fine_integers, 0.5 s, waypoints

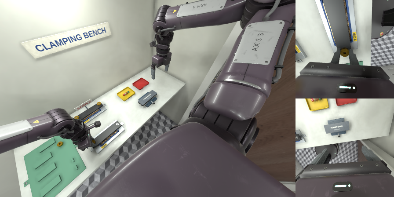R 440 -455 278, 0 0 -100, 0 -100 0, 110. L 443 78 57, 0 0 -100, -97 22 0, 27. Base. Camera 111 -53 662, 46 -42 -78, -67 -74 0
43978,-45506,27818,-31398,1,27,11000,44305,7795,5697,-19549,24561,41,2697,0,0,0

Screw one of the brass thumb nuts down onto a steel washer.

44004,-45529,27774,-31406,2,16,11000,44254,7677,5520,-10810,29467,57,3697,5,-12,-2
